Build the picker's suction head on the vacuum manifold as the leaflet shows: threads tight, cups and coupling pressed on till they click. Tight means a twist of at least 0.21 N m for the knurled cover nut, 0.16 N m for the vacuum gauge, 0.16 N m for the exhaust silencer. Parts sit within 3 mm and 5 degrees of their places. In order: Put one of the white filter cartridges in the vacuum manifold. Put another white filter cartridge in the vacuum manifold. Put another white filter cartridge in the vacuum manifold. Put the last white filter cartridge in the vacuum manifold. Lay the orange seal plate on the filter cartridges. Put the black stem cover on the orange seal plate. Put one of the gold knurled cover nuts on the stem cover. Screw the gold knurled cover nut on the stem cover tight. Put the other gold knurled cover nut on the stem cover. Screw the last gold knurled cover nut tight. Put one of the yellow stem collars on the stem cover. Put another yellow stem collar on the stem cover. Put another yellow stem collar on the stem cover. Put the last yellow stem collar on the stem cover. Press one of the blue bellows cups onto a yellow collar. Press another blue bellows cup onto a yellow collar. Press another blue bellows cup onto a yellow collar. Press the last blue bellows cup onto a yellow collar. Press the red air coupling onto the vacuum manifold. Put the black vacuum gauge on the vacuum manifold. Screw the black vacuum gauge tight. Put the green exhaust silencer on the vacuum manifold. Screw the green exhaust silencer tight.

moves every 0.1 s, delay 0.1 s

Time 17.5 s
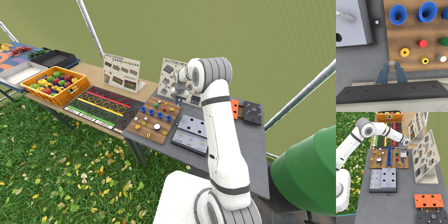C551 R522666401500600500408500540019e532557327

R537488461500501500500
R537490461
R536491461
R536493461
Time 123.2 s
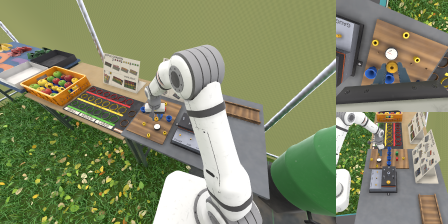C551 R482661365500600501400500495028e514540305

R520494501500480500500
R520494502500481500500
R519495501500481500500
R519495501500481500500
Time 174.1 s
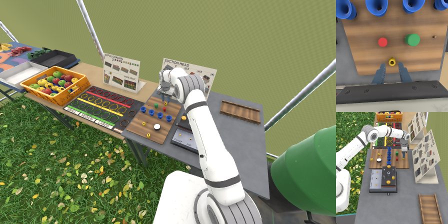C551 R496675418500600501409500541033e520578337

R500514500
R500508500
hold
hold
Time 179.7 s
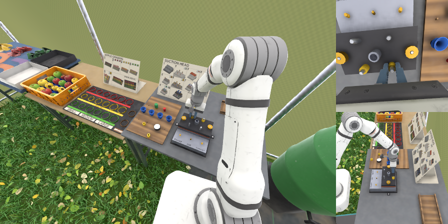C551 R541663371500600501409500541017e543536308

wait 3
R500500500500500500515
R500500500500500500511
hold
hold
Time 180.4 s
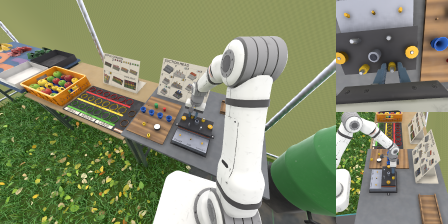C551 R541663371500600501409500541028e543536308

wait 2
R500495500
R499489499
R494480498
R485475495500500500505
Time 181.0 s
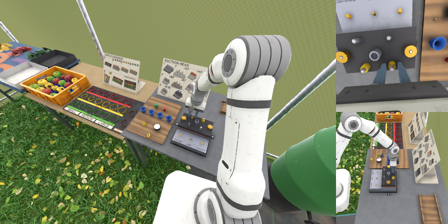C551 R540660371500600501409500541028e543535306

R470478490
R456486485
R448494483
R446500482
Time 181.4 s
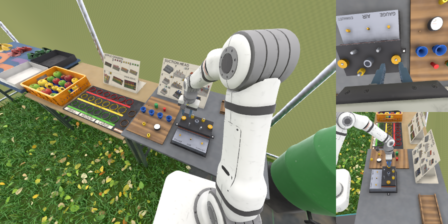C551 R526652367500600501409500541033e538531300

R445505482
R445507482
R445510482
R446512482
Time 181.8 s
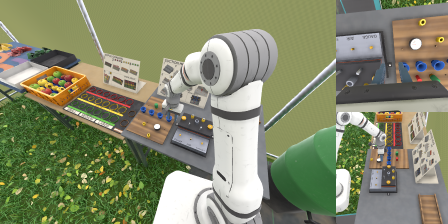C551 R504654359500600501409500541033e528531297

R447515483
R448516483
R453517484
R459517486500500500500
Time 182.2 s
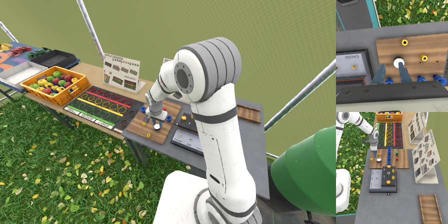C551 R482661352500600501409500541033e516534297

R469518490
R477517493
R486513496
R493509498
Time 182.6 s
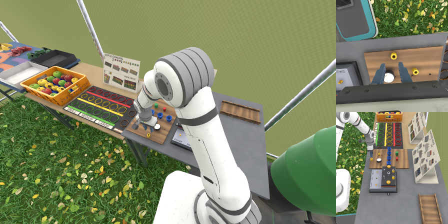C551 R469668348501600501409500541033e507539299

hold
hold
hold
R500504499
R500509499
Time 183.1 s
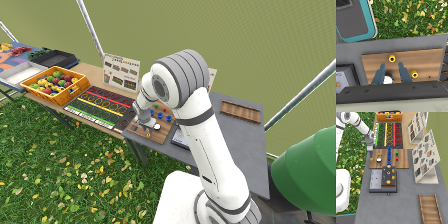C551 R468669348500600501409500541033e505541300

R499516498
R499521498
R499522499
R499519500
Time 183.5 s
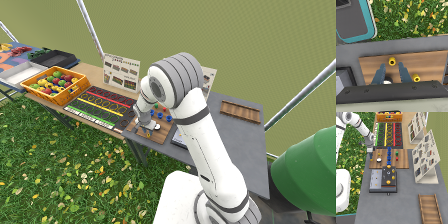C551 R468675347500600501409500541033e503544302

R499513500
R500508499
R500504499
hold
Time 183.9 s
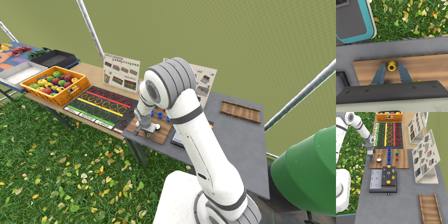C551 R468681347500600501409500541033e501547305

R500500500
R500500500500500500467
hold
hold
hold
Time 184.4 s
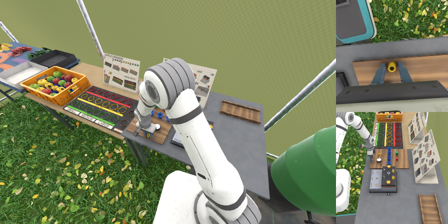C551 R468682347500600501409500541032e500547305

hold
hold
hold
hold
R501495500
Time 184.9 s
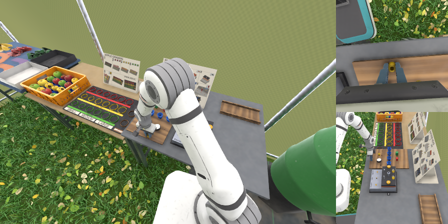C551 R468682347500600501409500541017e500547305

R502489500
R509481500
R517477500
R531474501
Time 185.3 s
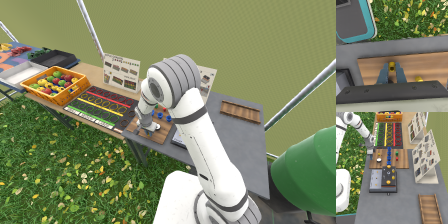C551 R470677347500600501409500541017e503545303

R542474500
R548475500
R550478500
R551480500
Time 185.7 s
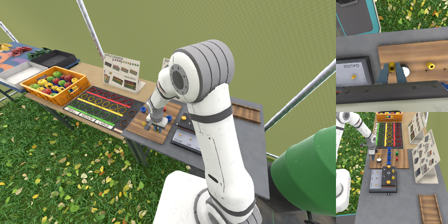C551 R487666347500600501409499541017e514536298

R552481500
R552482500
R552484500
R552485501
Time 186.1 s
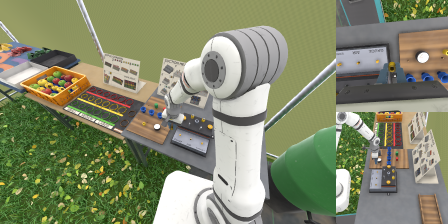C551 R509659347500600501409499541017e528529293

R553486501500500500500
R553487500
R552489500
R548493501
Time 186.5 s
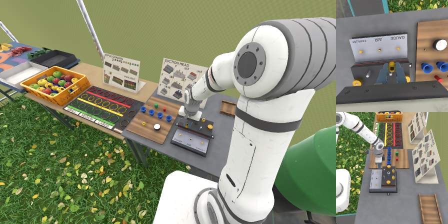C551 R531653347499600501409499541017e539525287

R542497501
R534501501
R526503500
R515506500
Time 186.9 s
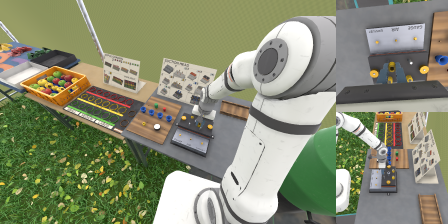C551 R547652347499600501409499541017e545524285

R507506500
R502504500
hold
R500500500
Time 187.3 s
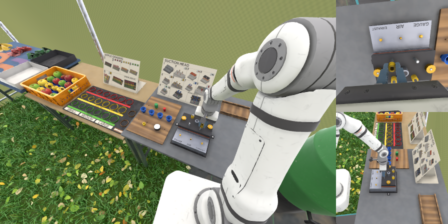C551 R550654347500600501409500541017e547524287

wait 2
R500501500
R500502500
R500504500
R500505500
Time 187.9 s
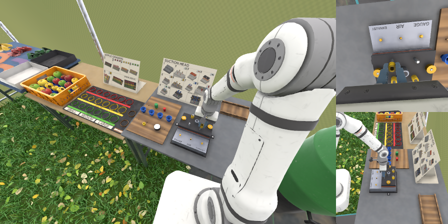C551 R550655347500600501409500541017e547525288

R500505500
R500505500
R500505500
R500505500
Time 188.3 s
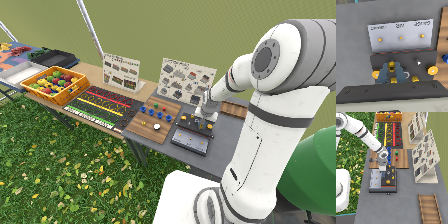C551 R550657347500600501409500541017e547525289

R500505500
R500505500
R500505500
R500505500
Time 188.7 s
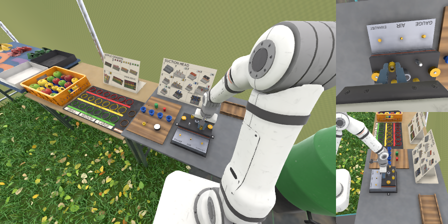C551 R550659347500600501409500541017e547526291

R500505500
R500505500
R500505500
R500505500
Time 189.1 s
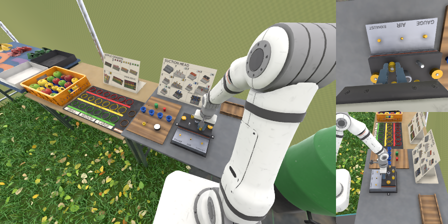C551 R550661347500600501409500541017e547527293

R500505500
R500505500
hold
hold
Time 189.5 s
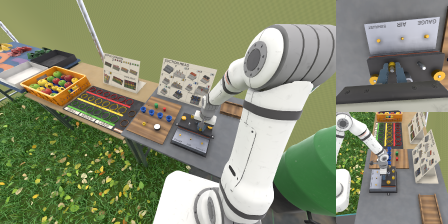C551 R550663348500600501409500541017e548528295

R500501500500500500514
R500501500500500500511
hold
hold
hold
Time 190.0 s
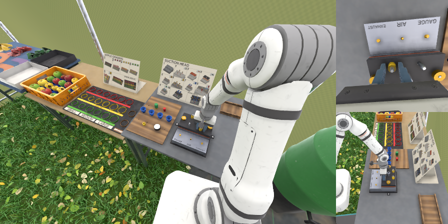C551 R550663348500600501409500541030e547528295

hold
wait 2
R500495500
R499489500
R494480501
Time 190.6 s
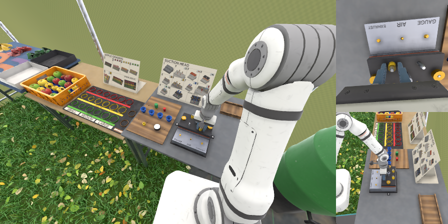C551 R550662347500600501409500541028e547528294

R487474503500500500505
R473476507
R459482511
R449489513
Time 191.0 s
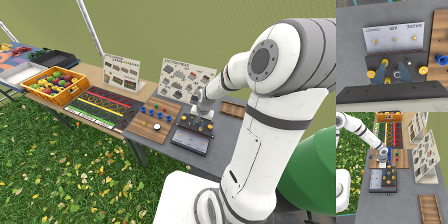C551 R542653350500600501409500541033e545525288

R446494513
R446499513
R446503514
R446505514
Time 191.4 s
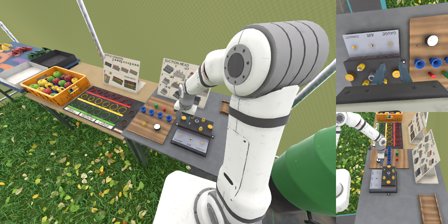C551 R520651355500600501409500541033e536526290

R446506514
R446508514
R446510514
R446512513
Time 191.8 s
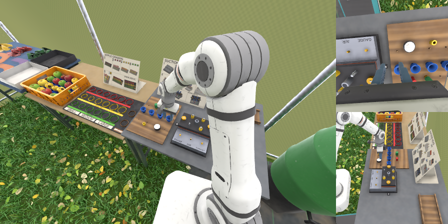C551 R497653361500600501409500541033e525531297

R447513513
R448514513
R450516513
R454517511
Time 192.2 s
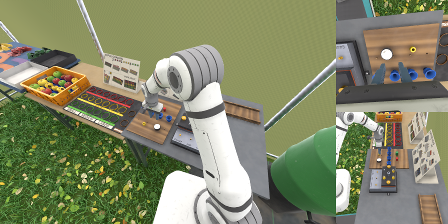C551 R476659366500600500409500541033e513540304

R461518509
R471517508
R479516506
R488513503
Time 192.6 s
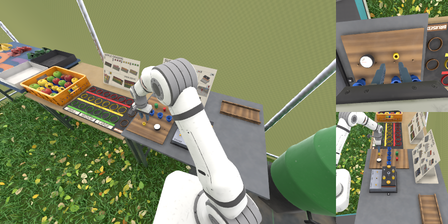C551 R461666370500600500409500541033e503550309

R494509501
hold
hold
hold
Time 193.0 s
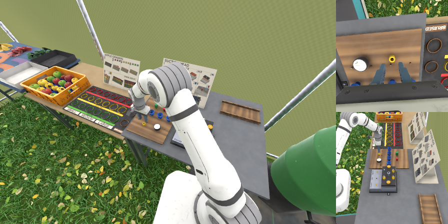C551 R458669371500600501409499541033e500553311

hold
R500504500
R500508499
R499516498
R498521498
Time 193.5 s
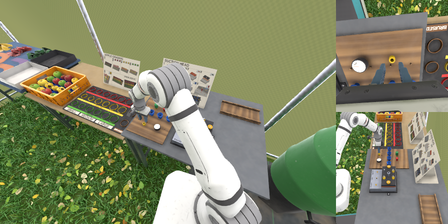C551 R458671371499600501409499541033e500554312

R499523499
R500519500
R500514499
R500508499
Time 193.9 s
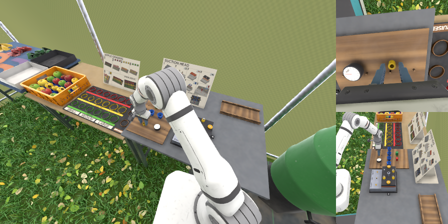C551 R458680370500600501409499541033e498558314

R500504500
hold
R500500500
R500499500500500500467
hold
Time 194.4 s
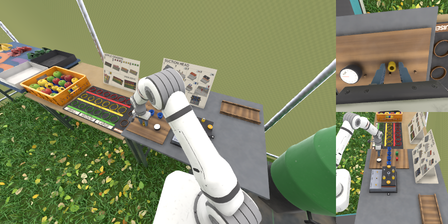C551 R458682370500600501409499541033e497560315

R500500500
hold
hold
hold
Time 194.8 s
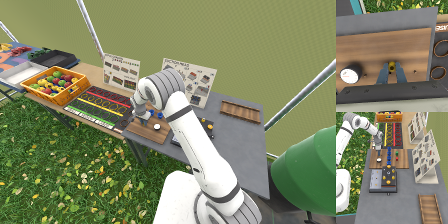C551 R458682370500600501409499541018e497560315

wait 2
R500494500
R502488499
R510480498
R521475496
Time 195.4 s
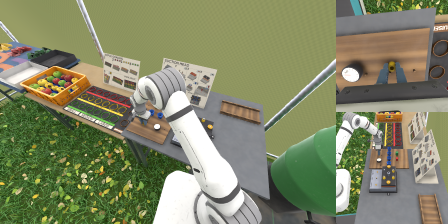C551 R458679370500600501409499541017e498558314

R535472494
R545473491
R550475490
R552476489
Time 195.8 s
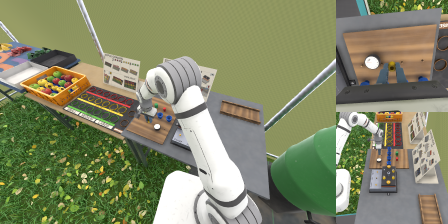C551 R471669368499600501409499541017e507547309

R553478489
R554480489
R554482489
R555483490
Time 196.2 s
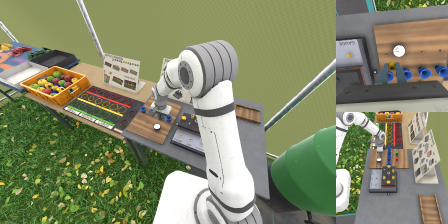C551 R493660363499600501409499541017e520536302

R555484490
R554486489
R550489490
R546493491
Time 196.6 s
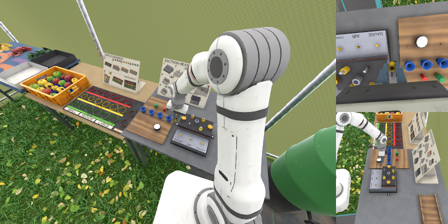C551 R515653359499600501409499541017e533529295

R537498493
R528502495
R517505497
R509506499
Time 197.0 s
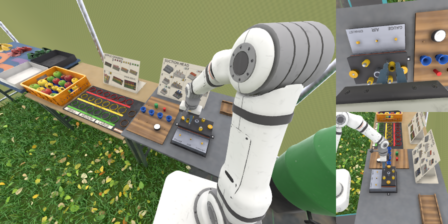C551 R531652355500600501409499541017e540527291

R504504499
R501502499
hold
hold
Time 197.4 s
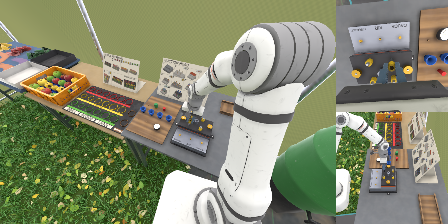C551 R534654355500600501409500541017e540527292

hold
R499501500
R499502500
R499504500
R500505500
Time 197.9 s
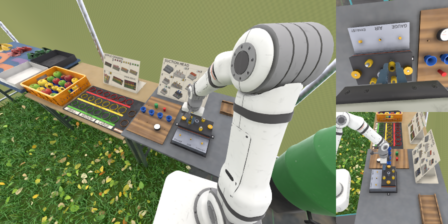C551 R533654355500600501409500541017e540527293

R500505500
R500505500
R500505500
R500505500
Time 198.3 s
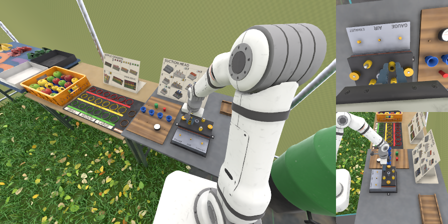C551 R533656355500600501409500541017e540528294

R500505500
R500505500
R500505500
R500505500
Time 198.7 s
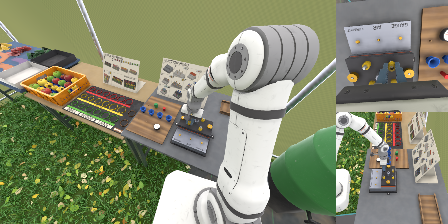C551 R533659355500600501409500541017e540529296

R500505500
R500505500
R500505500
R500505500
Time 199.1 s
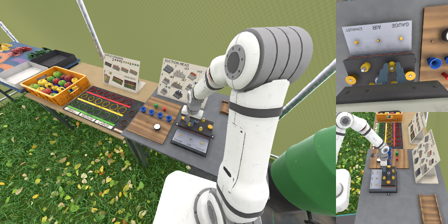C551 R533661355500600501409500541017e540530297

R500505500
R500504500
R500503500
hold
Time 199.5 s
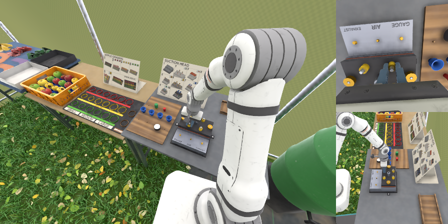C551 R533663355500600501409500541017e540531299

hold
R500500500
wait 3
R500500500500500500515
R500500500500500500511
hold
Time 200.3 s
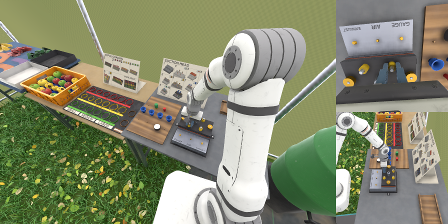C551 R533663355500600501409500541023e540531299

hold
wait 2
R500496500
R499491500
R497482502
